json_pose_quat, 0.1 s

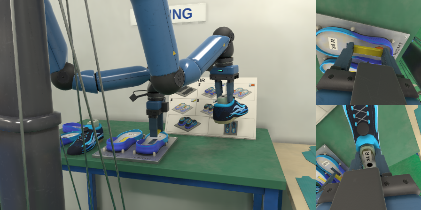R 474 -337 1060, 11 -3 -99, -21 -98 0, 32. L 347 -110 936, 1 1 -100, -98 -22 -1, 67. Base. Camera -520 -597 1205, 86 48 -17, 48 -88 -2
{"right": {"position": [0.474, -0.337, 1.060], "rotation": [0.007, 0.993, -0.105, 0.056], "gripper": 0.032}, "left": {"position": [0.347, -0.110, 0.936], "rotation": [0.007, -0.780, 0.625, -0.003], "gripper": 0.067}, "base": [0.000, 0.000, 0.000]}

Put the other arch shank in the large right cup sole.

{"right": {"position": [0.479, -0.331, 1.061], "rotation": [0.010, 0.993, -0.105, 0.058], "gripper": 0.020}, "left": {"position": [0.351, -0.104, 0.935], "rotation": [0.001, -0.780, 0.625, -0.001], "gripper": 0.061}, "base": [0.001, 0.001, 0.001]}
